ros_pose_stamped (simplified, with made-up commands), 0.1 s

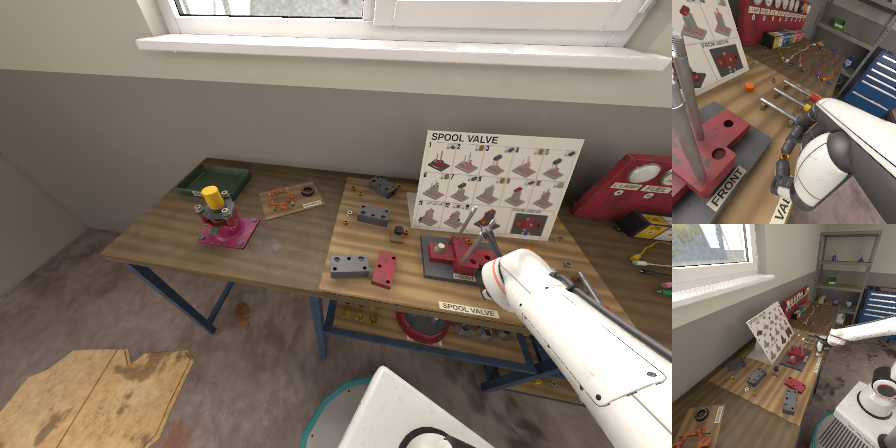R 476 3 44, 23 14 -96, 57 -82 2, 1, tips 24 50 154, 26 81 156, 9 64 89, -14 60 80, -31 60 72. Base. Camera 5 203 607, 56 40 -73, 58 -82 0
pose: {position: {x: 0.4761, y: 0.0033, z: 0.0436}, orientation: {x: -0.945, y: -0.298, z: -0.133, w: 0.031}}
gripper: {position: 0.0013}
thumb: {thumb_x: 0.0244, thumb_y: 0.0501, thumb_z: 0.1540}
index: {index_x: 0.0257, index_y: 0.0812, index_z: 0.1563}
middle: {middle_x: 0.0091, middle_y: 0.0642, middle_z: 0.0889}
ring: {ring_x: -0.0140, ring_y: 0.0599, ring_z: 0.0801}
little: {little_x: -0.0310, little_y: 0.0595, little_z: 0.0724}
base: {forward: 0.0000, left: 0.0000, turn_left: 0.000}

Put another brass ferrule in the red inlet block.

pose: {position: {x: 0.4843, y: 0.0146, z: 0.0524}, orientation: {x: -0.919, y: -0.370, z: -0.129, w: 0.045}}
gripper: {position: 0.0000}
thumb: {thumb_x: 0.0256, thumb_y: 0.0624, thumb_z: 0.1487}
index: {index_x: 0.0279, index_y: 0.0695, index_z: 0.1498}
middle: {middle_x: 0.0091, middle_y: 0.0645, middle_z: 0.0886}
ring: {ring_x: -0.0150, ring_y: 0.0619, ring_z: 0.0791}
little: {little_x: -0.0305, little_y: 0.0597, little_z: 0.0722}
base: {forward: 0.0000, left: -0.0002, turn_left: 0.000}
